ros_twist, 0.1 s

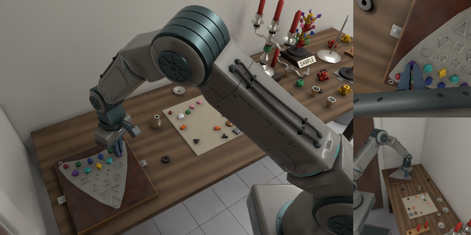R 533 -308 54, 0 1 -100, 53 85 1, 5. Base. Camera 381 229 746, -4 -70 -71, -100 3 2

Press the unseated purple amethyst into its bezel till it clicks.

twist: {linear: {x: 0.000, y: 0.000, z: -0.038}, angular: {x: 0.00, y: 0.00, z: 0.00}}
gripper: {position: 0.000}
cmd_vel: {linear: {x: 0.000, y: 0.000}, angular: {z: 0.00}}
